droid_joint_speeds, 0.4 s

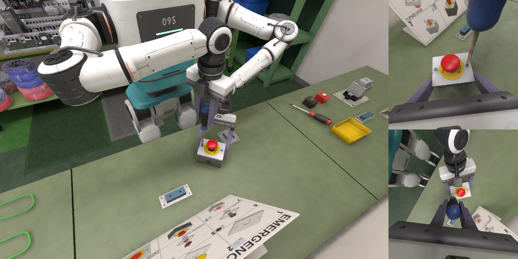R joints 93 16 -82 99 -86 98 -26, 409 -18 227, 0 0 -100, 95 33 0, 35. L joints 82 34 -119 118 -150 42 66, 429 20 31, 40 -44 -81, -74 -67 0, 101. Torso joints 380. Base. Camera 723 -274 638, -54 37 -76, 53 84 3

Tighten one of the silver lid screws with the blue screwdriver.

[0.06, 0.01, -0.05, 0.02, 0.04, -0.05, 2.06, 1.00, 0.01, 0.00, 0.00, 0.01, 0.01, 0.00, 0.00, 0.29, -0.003, 0.000, 0.000, 0.000]
